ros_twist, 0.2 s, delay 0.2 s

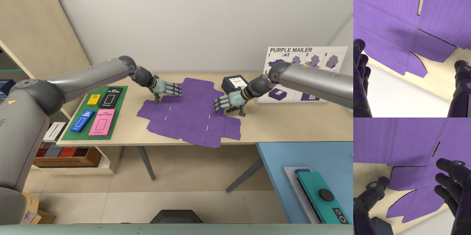R 649 -248 41, 24 42 -87, -12 91 41, 70, tips 0 -45 145, 23 43 146, 0 43 146, -23 43 146. L 751 46 57, 38 -48 -79, 21 88 -44, 126, tips 0 76 145, 23 -74 147, 0 -74 147, -23 -74 147. Base. Head 0 50. Camera 134 -1 591, 64 0 -77, 0 -100 0

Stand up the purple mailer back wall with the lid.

right_twist: {linear: {x: -0.024, y: 0.010, z: -0.025}, angular: {x: 0.00, y: 0.00, z: 0.00}}
right_gripper: {position: 0.070}
right_thumb: {thumb_x: 0.000, thumb_y: 0.000, thumb_z: 0.000}
right_index: {index_x: 0.000, index_y: 0.000, index_z: 0.000}
right_middle: {middle_x: 0.000, middle_y: 0.000, middle_z: 0.000}
right_ring: {ring_x: 0.000, ring_y: 0.000, ring_z: 0.000}
left_twist: {linear: {x: -0.026, y: 0.005, z: -0.022}, angular: {x: 0.00, y: 0.00, z: 0.00}}
left_gripper: {position: 0.126}
left_thumb: {thumb_x: 0.000, thumb_y: 0.000, thumb_z: 0.000}
left_index: {index_x: 0.000, index_y: 0.000, index_z: 0.000}
left_middle: {middle_x: 0.000, middle_y: 0.000, middle_z: 0.000}
left_ring: {ring_x: 0.000, ring_y: 0.000, ring_z: 0.000}
cmd_vel: {linear: {x: 0.000, y: 0.000}, angular: {z: 0.00}}
head: {pan: 0.00, tilt: 0.00}
